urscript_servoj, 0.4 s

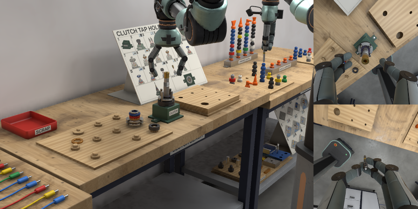R joints 26 -8 86 -8 -111 40, 547 -188 233, 1 -1 -100, 77 -64 1, 0, tips 0 -8 145, 12 8 147, -12 0 145. L joints 25 -6 76 -6 -101 77, 548 191 167, 0 0 -100, -24 -97 0, 65, tips 0 41 145, 12 -40 147, -12 -40 147. Torso joints 920. Base. Camera -861 702 567, 90 -30 -33, -32 -95 1
servoj([0.4573, -0.1403, 1.4999, -0.1444, -1.9443, 0.7063]) # right
rq_move(255) # right
set_thumb([0.000, -0.008, 0.145]) # right
set_index([0.012, 0.008, 0.147]) # right
set_middle([-0.012, 0.000, 0.145]) # right
servoj([0.4309, -0.1084, 1.3287, -0.0990, -1.7625, 1.3502]) # left
rq_move(124) # left
set_thumb([0.000, 0.041, 0.145]) # left
set_index([0.012, -0.040, 0.147]) # left
set_middle([-0.012, -0.040, 0.147]) # left
set_torso([0.920])
set_base([0.000, 0.000, 0.0000])

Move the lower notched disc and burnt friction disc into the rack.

servoj([0.4576, -0.1397, 1.4993, -0.1432, -1.9444, 0.7065]) # right
set_thumb([0.000, -0.001, 0.142]) # right
set_index([0.012, -0.003, 0.142]) # right
set_middle([-0.012, -0.002, 0.144]) # right
servoj([0.4344, -0.0955, 1.0950, -0.0844, -1.5289, 1.3672]) # left
rq_move(123) # left
set_thumb([0.000, 0.042, 0.145]) # left
set_index([0.012, -0.041, 0.147]) # left
set_middle([-0.012, -0.041, 0.147]) # left
